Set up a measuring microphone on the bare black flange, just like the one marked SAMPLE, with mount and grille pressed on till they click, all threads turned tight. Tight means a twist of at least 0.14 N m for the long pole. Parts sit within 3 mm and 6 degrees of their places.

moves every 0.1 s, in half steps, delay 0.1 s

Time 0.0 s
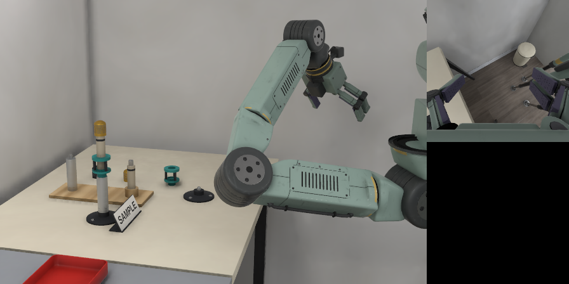C516 R574579598546576546571499430120e512593512

hold
R500494500
R500480500e500480500
R500464500e500464500
R500454500e500454500
R500454500e500454500
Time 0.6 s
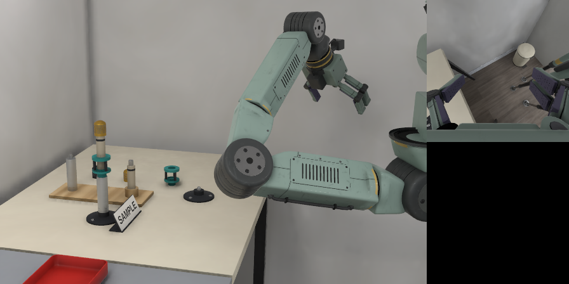C516 R574572598546576546571499430120e512586512

R500462500e499460498
R500478500
hold
hold
hold
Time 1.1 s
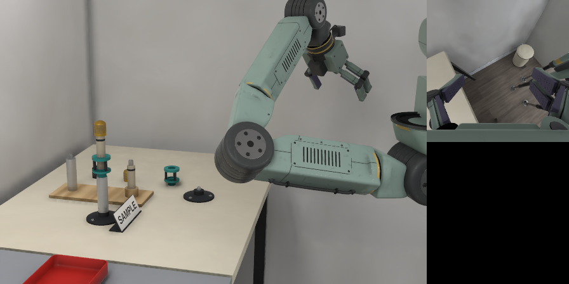C516 R574567598546576546571499430120e512581512

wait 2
B501499500
B503495499
B506490497
B509485496
B512480494
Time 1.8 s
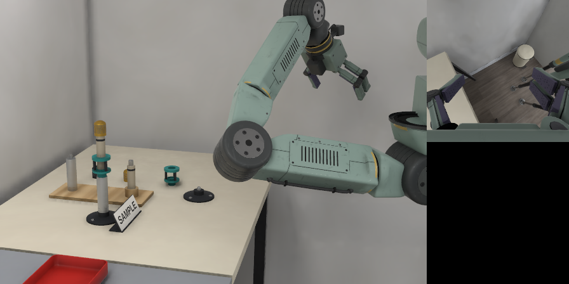C516 R573567602546576546571499430120e510580517

B514475493
B517470492
B520467492
B522465491
B523462490
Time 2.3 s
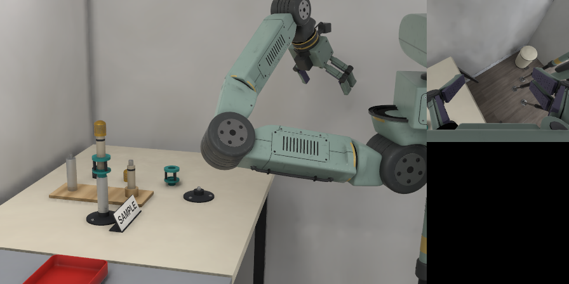C516 R569567618547576544569499428120e504580533

B524459489
B525456488
B526456488
B526456488
B525457488
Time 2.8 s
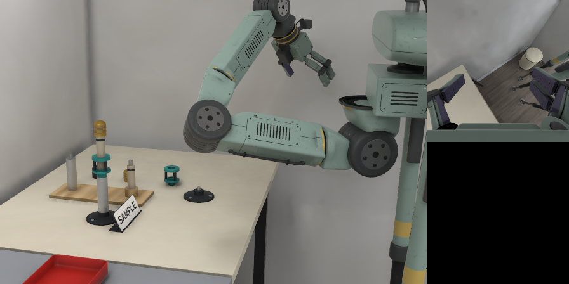C516 R561567644549576542566499425120e494580562

B525458488
B524459489
B523461490
B521464491
B519468491
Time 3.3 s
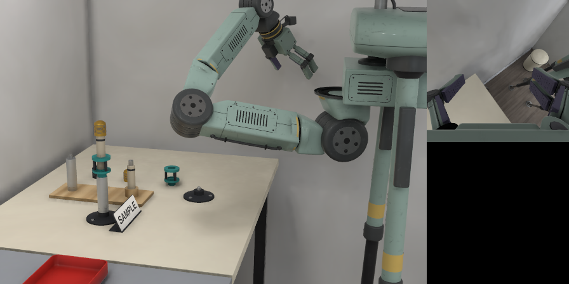C516 R555567671551576540563499422120e484580592

B516472492
B514477494
B512481495
B509486496
B505491497
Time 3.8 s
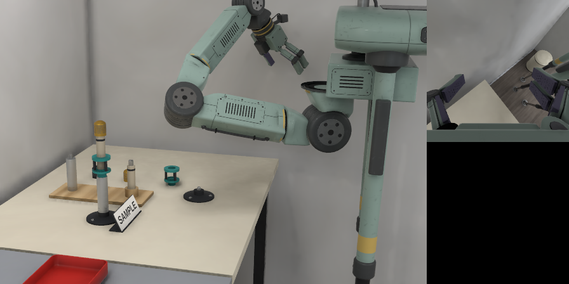C516 R552567690552576539561499421120e478580614

hold
hold
hold
hold
hold
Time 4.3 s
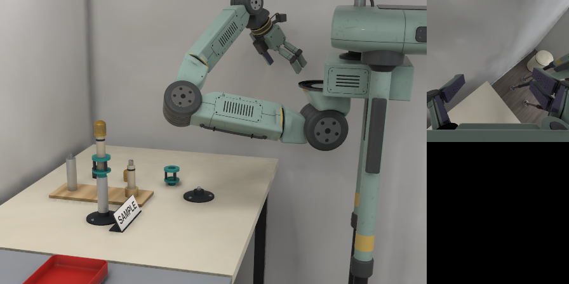C516 R552567692552576539561499420120e478580615

R491502496498496501500
R479504491499492502495
R458506482497484505500
R440510474495476505490
R424512468493470506500
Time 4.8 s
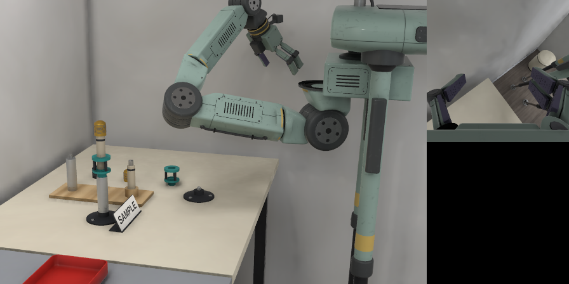C516 R547568690548578541566499424115e478581610

R414514464492466508492
R410514463490464509500
R412514463489464507492
R410516463487464507500
R409516461487462507493
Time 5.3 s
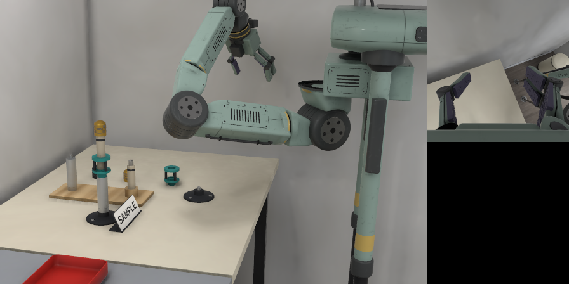C516 R522572680528584547587499451098e483583588

R409516461487462507500e536476423
R409516461489464505492e539472428
R412516463489464505500e541468436
R412516463488464503492e543462441
R413516460488464503500
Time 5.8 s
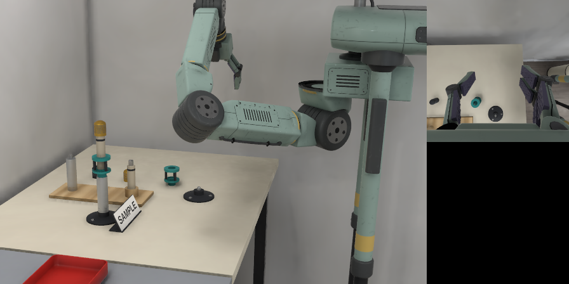C516 R498576670508590544599499483086e493576570

R413516460488464503493
R409518461488464501500
R409518461487464499492e531458477
R414518462487464499500e532450481
R414516462488462501492
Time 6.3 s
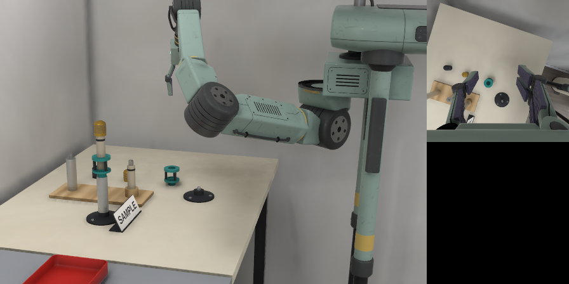C516 R474581659496594534599499516071e500568563

R412518463489462499500
R412520463489464497493
R414520464489466497500
R414520464489464497496
R412520463489464497500
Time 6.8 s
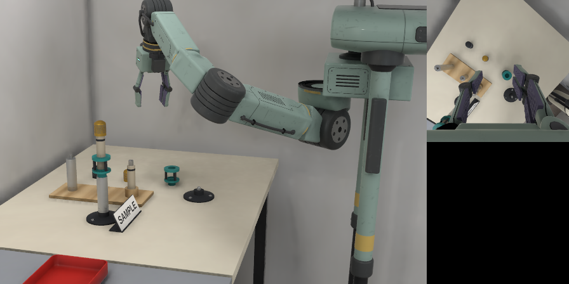C516 R451586649490597521588499548060e500563566

R412520463491464496500
R415522466490464494500
R415524466490464494500
R412526465492464494500
R417528466492464494500
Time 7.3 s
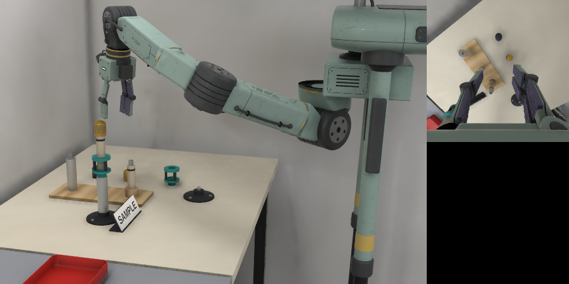C516 R427592638491599509567499574059e494562575

R415530466492462494500
R420532469494466493500
R427536471494468493500
R436540477496470493500
R453538485497476495500
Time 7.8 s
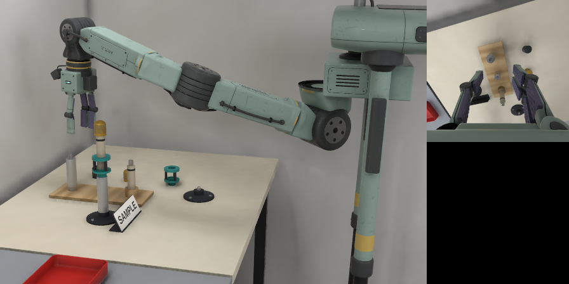C516 R406601629498600502540499592059e486565592

R469538492497484497500
R485526498
R494514502498498501500
R499506502
R499504502
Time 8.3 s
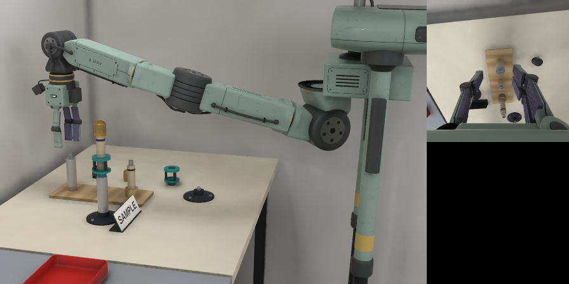C516 R401607627500600500530500595059e483568598

hold
R501502502
hold
hold
R504508501502500499497
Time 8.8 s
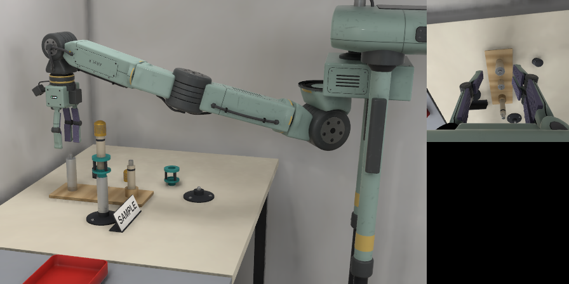C516 R401608627500600500530500595059e483568598

R509516502502500499492
R511532503
R511544503500500500491
R509554502
R504556501500500500493
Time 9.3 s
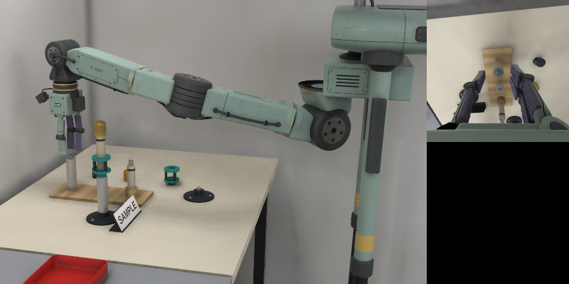C516 R403614627500600500530500595048e484571592

R502554499
R500550500500500500497
R500534500
R500522500
hold
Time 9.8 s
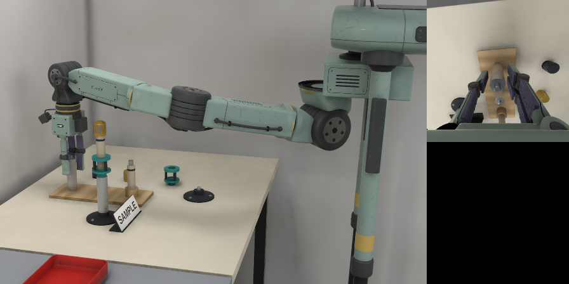C516 R403627628500600500530500595039e484577588

R500502500
hold
hold
R500500500500500500473
hold
hold
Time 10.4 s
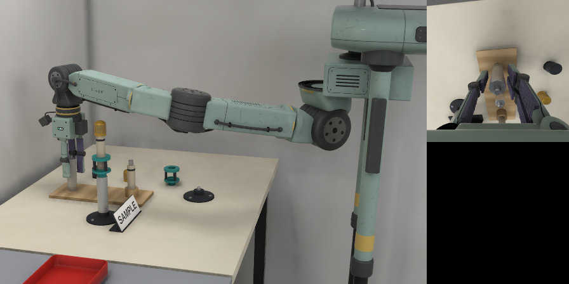C516 R403628628500600500530500595038e484578588

hold
hold
hold
hold
hold
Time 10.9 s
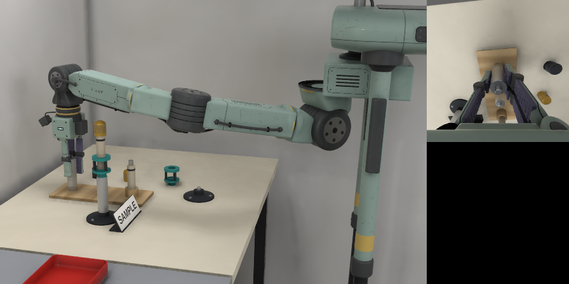C516 R403628628500600500530500595024e484578588

R500496500
R500490500
R500474500500498500500
R502458499500494500500
R508438500500488500500
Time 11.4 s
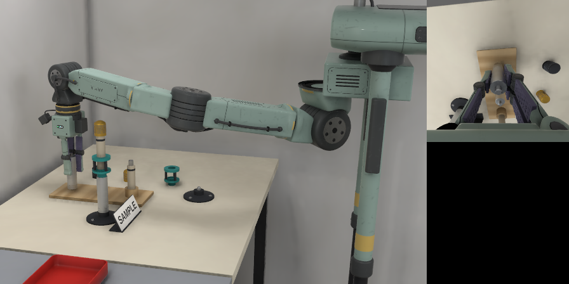C516 R403625628500600500529500596024e484575589

R518422499500480500500
R534414497500474500500
R551418497500470500500
R570428498500466500500
R584444497499466498500
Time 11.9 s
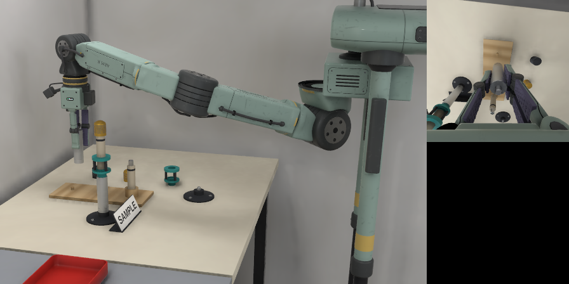C516 R412605627499600500507500600024e490564582

R594460496501466498500e544476437
R602474496501466498500
R607488497501466498500
R607498497501466496500
R607506497501466496500
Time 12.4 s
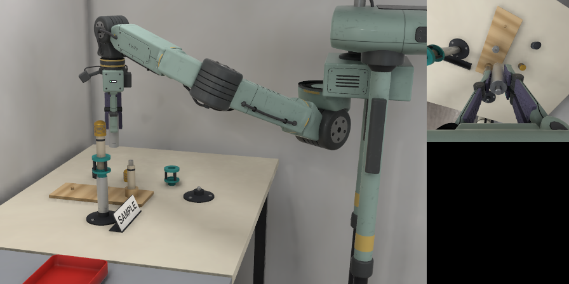C516 R436597626498600500478500598024e501559567

R607514497501464498500
R604520496501464498500
R604526496501466498500
R602532496499466498500e553502457
R600540497499466498500e537530458
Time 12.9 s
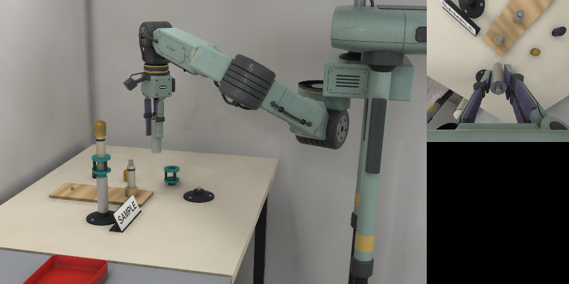C516 R467602625499600500446500584024e520555551

R588544498501468498500e529536461
R578550498501470498500
R560548499501474498500
R541542500501482498500
R521530501501488498500
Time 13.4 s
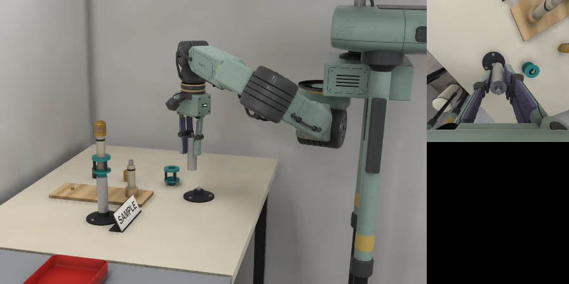C516 R487614624499600500425500567024e528560544

R508522500
R502512499500498500500
R502506499
R500504500
hold
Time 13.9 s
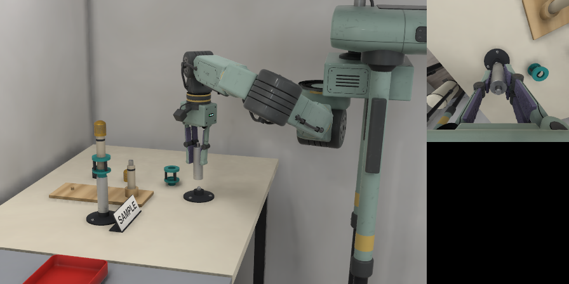C516 R489618624500600500423500564024e528561543

hold
hold
R503514497
R505526497
R503526497
